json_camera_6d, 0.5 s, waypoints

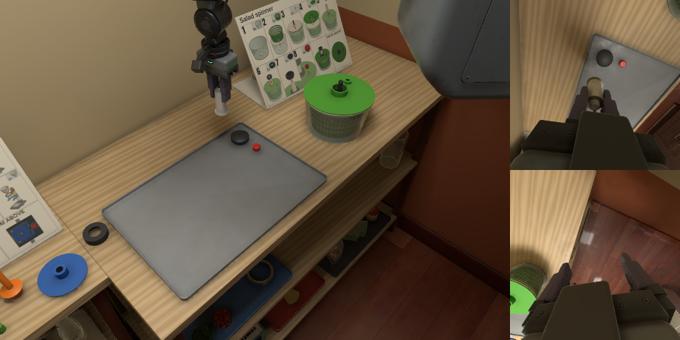R 631 -345 1142, 2 70 72, 98 14 -17, 94. L -92 -202 1069, 2 70 72, 81 41 -42, 28. Base. Camera 1693, -2 -70 -72
{"right": {"position": [0.631, -0.345, 1.142], "rotation": [0.219, -0.701, 0.678, 0.975, 0.145, -0.166], "gripper": 0.094}, "left": {"position": [-0.092, -0.202, 1.069], "rotation": [0.582, -0.590, 0.560, 0.813, 0.406, -0.417], "gripper": 0.028}, "base": [0.000, 0.000, 0.000]}

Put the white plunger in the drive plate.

{"right": {"position": [0.630, -0.345, 1.142], "rotation": [0.219, -0.701, 0.678, 0.975, 0.145, -0.166], "gripper": 0.094}, "left": {"position": [0.100, -0.271, 1.072], "rotation": [0.551, -0.605, 0.575, 0.834, 0.382, -0.397], "gripper": 0.019}, "base": [0.000, 0.000, 0.000]}
